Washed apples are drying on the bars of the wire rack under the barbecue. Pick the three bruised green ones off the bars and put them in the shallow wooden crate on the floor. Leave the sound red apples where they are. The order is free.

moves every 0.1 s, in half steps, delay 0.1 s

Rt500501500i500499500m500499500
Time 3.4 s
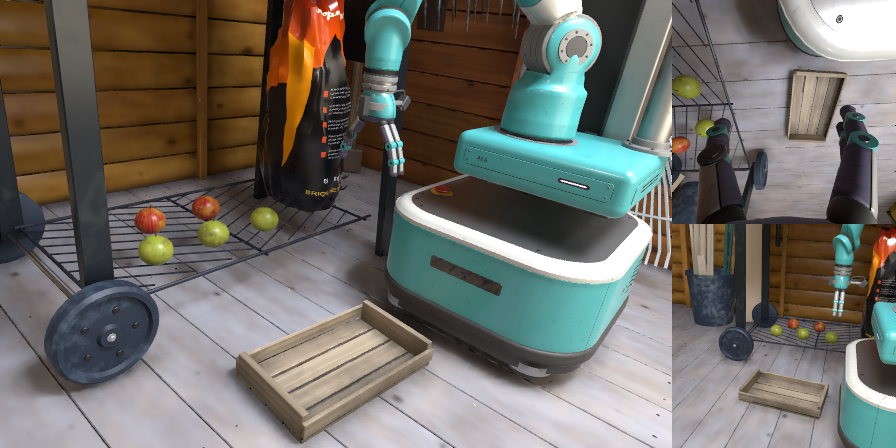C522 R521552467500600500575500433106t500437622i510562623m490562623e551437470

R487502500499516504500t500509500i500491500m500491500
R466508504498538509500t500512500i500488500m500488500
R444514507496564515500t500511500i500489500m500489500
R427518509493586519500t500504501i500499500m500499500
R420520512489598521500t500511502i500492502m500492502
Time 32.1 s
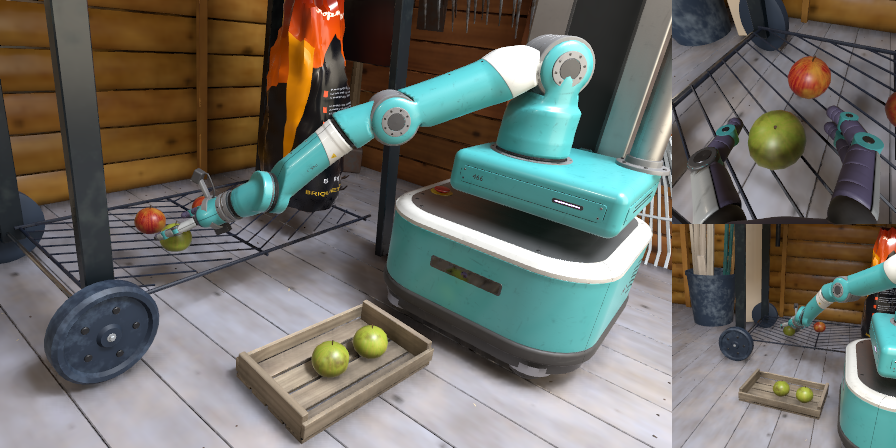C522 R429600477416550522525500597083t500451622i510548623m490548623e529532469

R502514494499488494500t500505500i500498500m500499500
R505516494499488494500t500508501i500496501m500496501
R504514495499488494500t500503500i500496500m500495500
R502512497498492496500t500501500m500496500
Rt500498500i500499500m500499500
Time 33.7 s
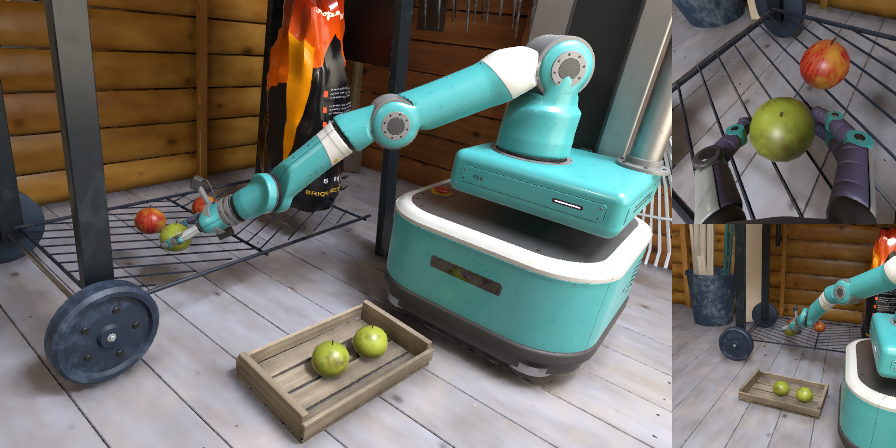C522 R430604475417554512515500599058t500462623i510534623m490536623e530534471

Rt500514498i500491499m500491499
Rt500513498i500489498m500489499
Rm500488499
hold
Ri500490499m500489499
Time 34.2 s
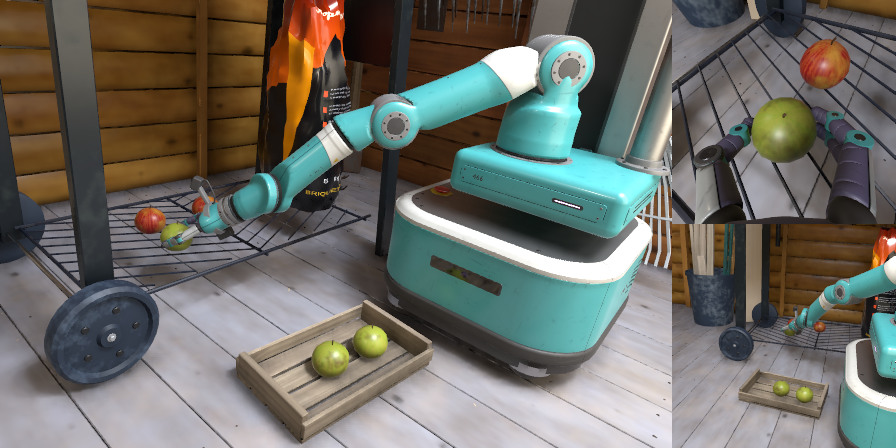C522 R430604475417554513515500599055t500465622i510533623m490535623e530534471

hold
R500496500
R507482500
R520466497501498498500
R540448488501496496500
R557440476499494492500
R568448454499490489500
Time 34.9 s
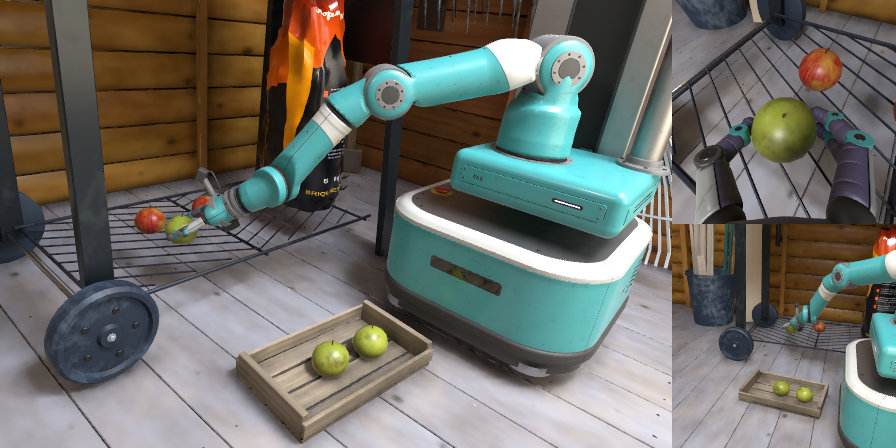C522 R435596473418556511513499599055t500465622i510533623m490535623e523511469

R573466435498484486500
R571484421499480484500
R568492416499478484500
R564498410499476484500
R561502411501476486500
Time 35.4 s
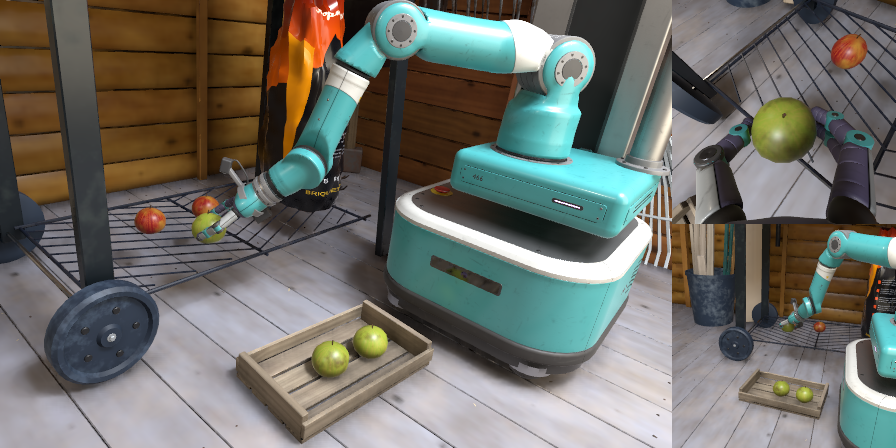C522 R453590455424565498497500600055t500465622i510533623m490535623e525493460

R563506412502474484500
R564510413502474484500
R567510413503474487500
R570514415503472487500
R571516421504472485500
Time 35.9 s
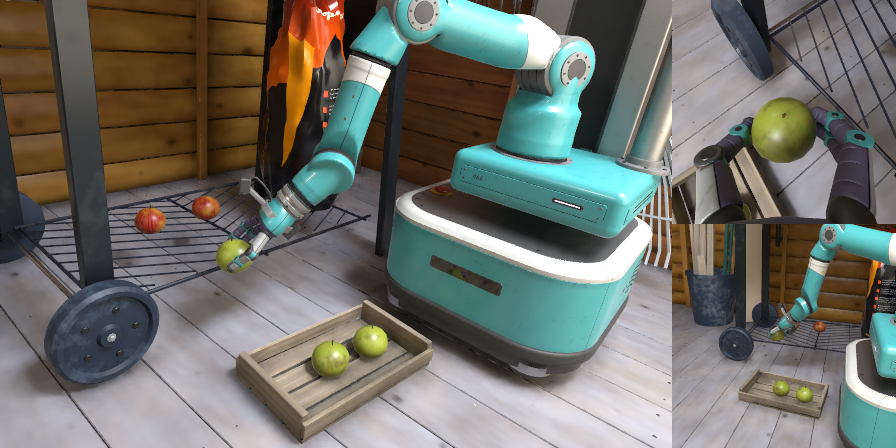C522 R470592432435574483475500597055t500465622i510533623m490535623e529488448

R571522424505472486500
R573528428504472488500
R574536433504472488500
R571548441506474489500
R561558451505478491500
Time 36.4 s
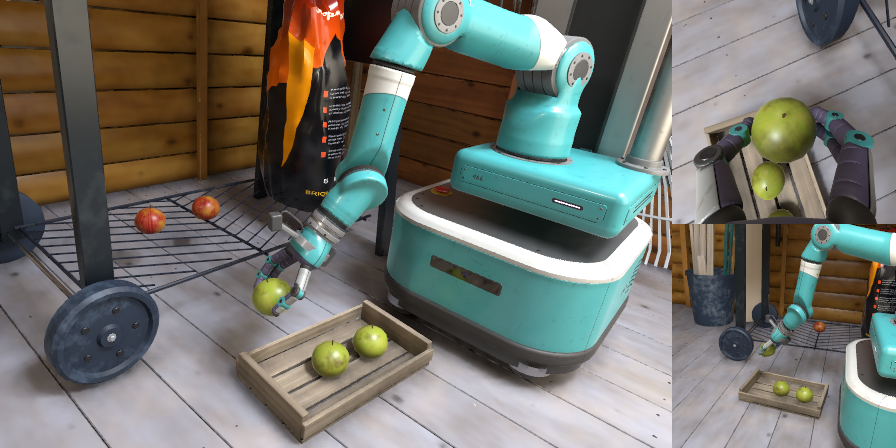C522 R489600412449581472452500588055t500465622i510533623m490535623e534491436

R540558471502486494500
R521548486501494496500
R506526495
R501508498
R500500500
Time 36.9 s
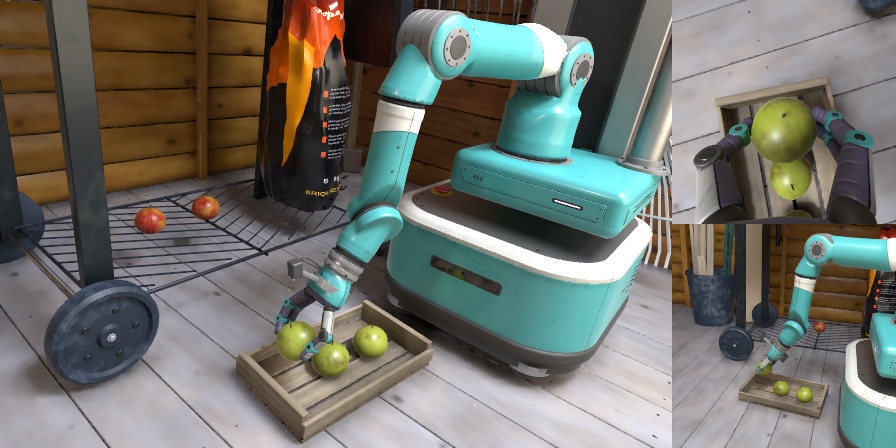C522 R496611407455584470445500583055t500465622i510533623m490535623e535500433

hold
R500502500
R498518499
R498534499
R498544499
R498546499
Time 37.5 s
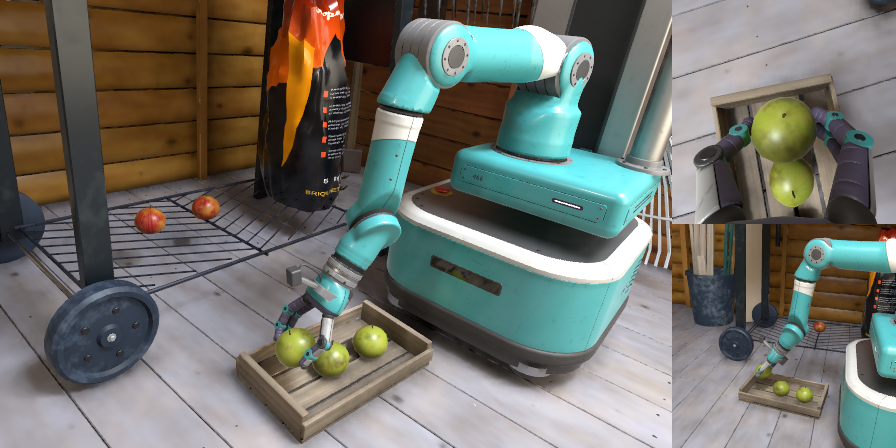C522 R496616407455584470445500583055t500465622i510533623m490535623e535506433

R500540500
R500534500
R499524502
R499518502t500509499i500493499m500493499
R500510500500498500500t500503500i500498500m500498500
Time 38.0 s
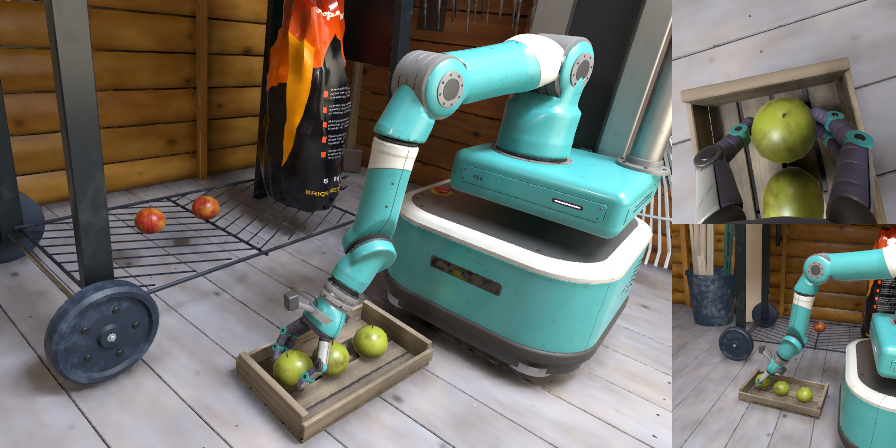C522 R496625407455584470445500583055t500465622i510533623m490535623e536514433

R500504500t500499500i500501500m500501500
R500502500t500498500i500502500m500502500
Rt500497500i500503500m500503500
Rt500496500i500505500m500504500
Rt500490500i500511500m500510500
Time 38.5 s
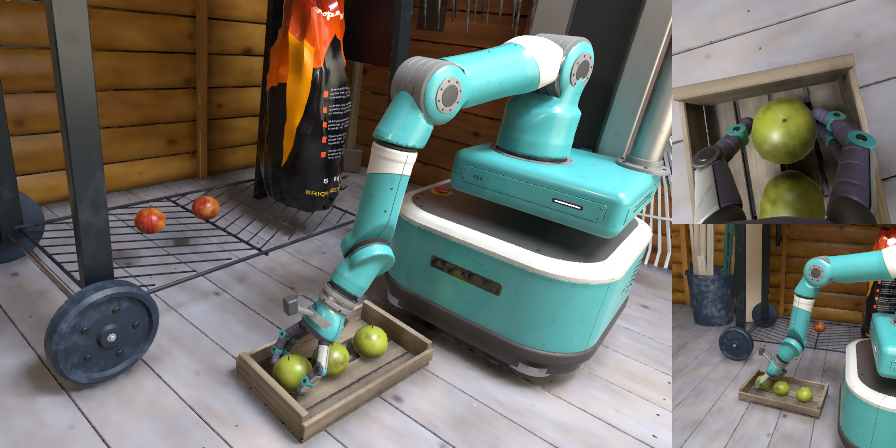C522 R496626406455584469444500583060t500462622i510535623m490538623e536515433

Rt500492500m500508500
Rm500505500
hold
hold
hold
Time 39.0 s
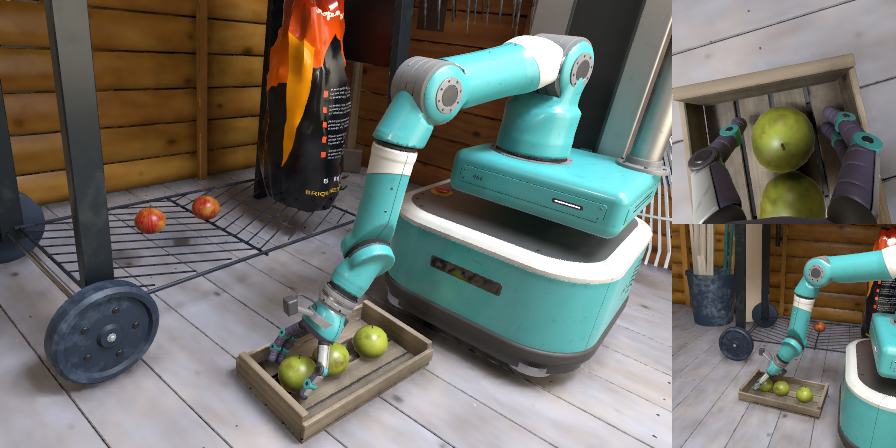C522 R496626406455584470444500583077t500454622i510545623m490545623e536515433

R502478501t500499500i500501500m500501500
R502452501t500497500i500503500m500503500
R500426500t500496500i500504500m500504500
R502412501
R503404502t500490500i500510500m500511500
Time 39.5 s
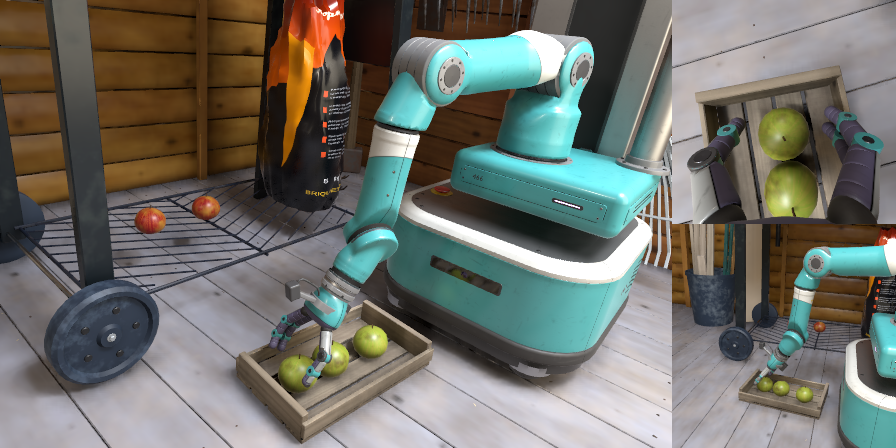C522 R496615407455584469444500583083t500451622i510548623m490548623e535501433

R504404501t500489501i500510501m500510501
R506410502i500509501m500510500
R506420505t500495501i500507500m500507500
R506440505t500496499m500504499
R505458504
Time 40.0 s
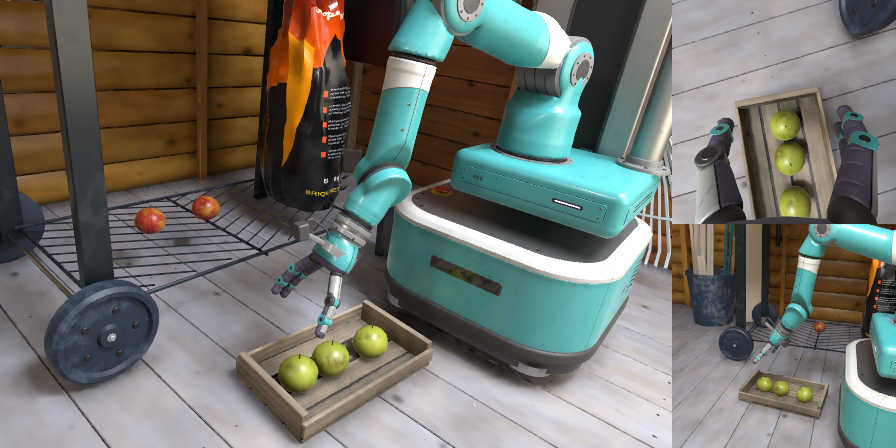C522 R498592408455584469444500583106t500439623i510561624m490562623e538480435

R502478501
hold
hold
hold
hold
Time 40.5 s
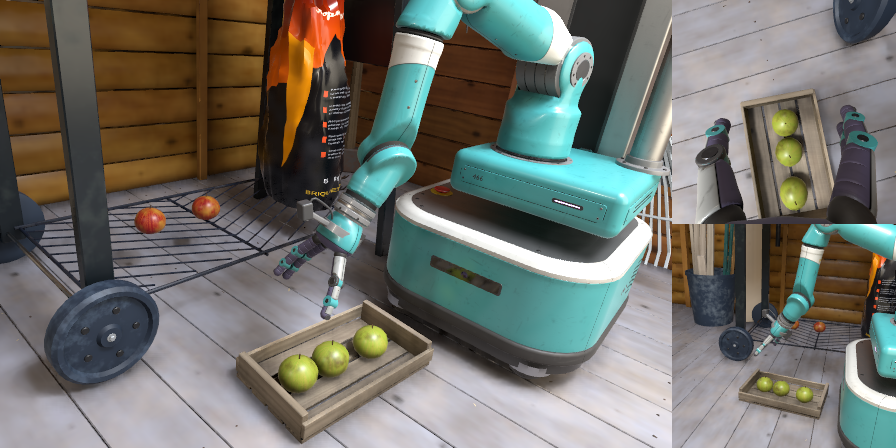C522 R498588408455584470444500583106t500436622i510563623m490563623e539478435

hold
hold
hold
hold
hold
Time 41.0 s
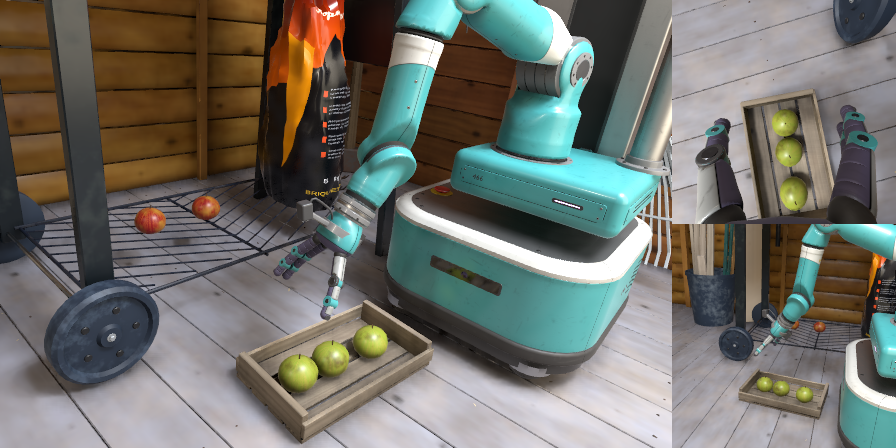C522 R498588408455584470444500583106t500436622i510563623m490563623e539478435

done
